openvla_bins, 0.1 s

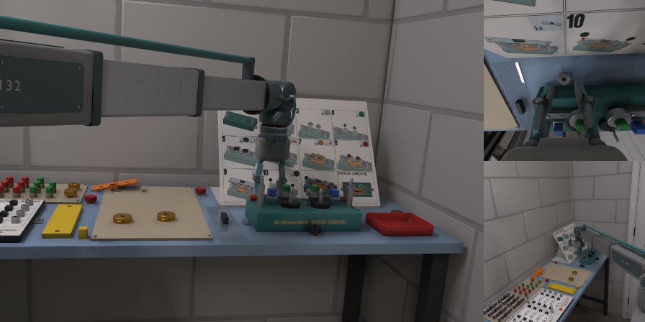R 63 76 1165, -7 98 18, 98 3 20, 37. Base. Camera 331, 6 -98 -19

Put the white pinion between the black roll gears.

128 133 129 128 128 128 99 128 128 128
